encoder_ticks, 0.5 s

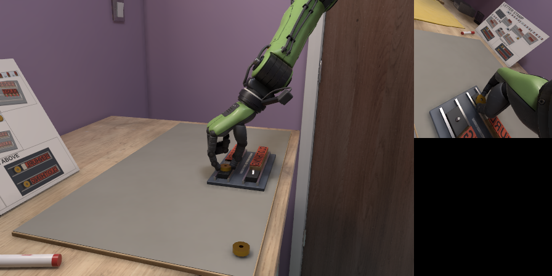R joints -49 62 111 -36 80, 279 -432 43, -1 0 -100, 92 -38 -1, 7, tips 15 31 123, 15 64 124, 7 44 69, -10 40 61. Torso joints 887. Base. Camera 711 135 320, -53 -79 -29, -83 56 0
1495,2757,3311,1635,2955,7,15,31,123,15,64,124,7,44,69,-10,40,61,887,0,0,2048

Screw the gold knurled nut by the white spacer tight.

1703,2533,3347,1131,3152,0,16,47,118,18,47,118,7,44,64,-10,42,57,887,0,0,2048
